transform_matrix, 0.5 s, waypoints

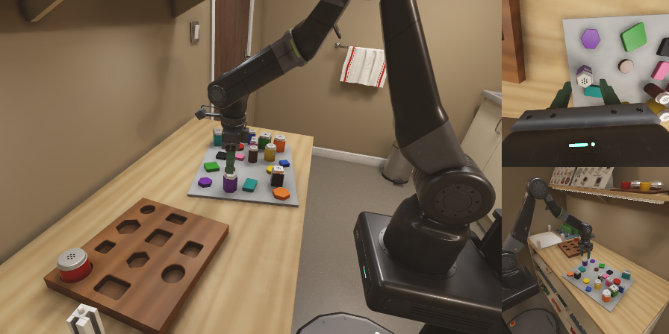R 550 -145 99, 0 0 -100, 18 -98 0, 54. Camera 384 537 497, 13 -86 -50, -98 -20 8
matrix: 0.983 0.183 -0.001 0.550 0.183 -0.983 0.000 -0.145 -0.001 0.000 -1.000 0.099; gripper: 0.054

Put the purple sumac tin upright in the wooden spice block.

matrix: 0.983 0.184 -0.001 0.548 0.184 -0.983 0.000 -0.143 -0.001 0.000 -1.000 0.055
